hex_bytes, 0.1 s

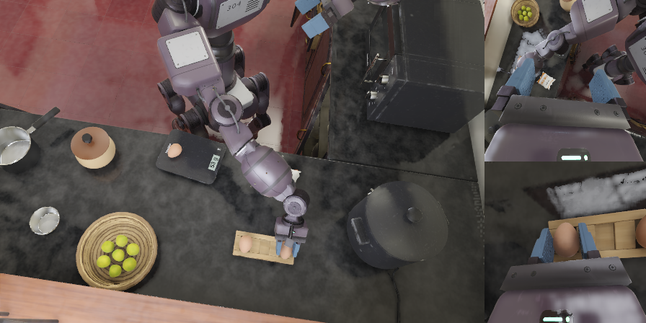R 221 1116 215, -8 74 -67, -99 -1 11, 43. L 198 601 673, -73 66 -18, -5 21 98, 94. Camera 1157, 6 90 42, 100 -7 0

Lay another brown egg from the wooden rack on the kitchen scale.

8118457A48008008009427FF8017FF800800800000
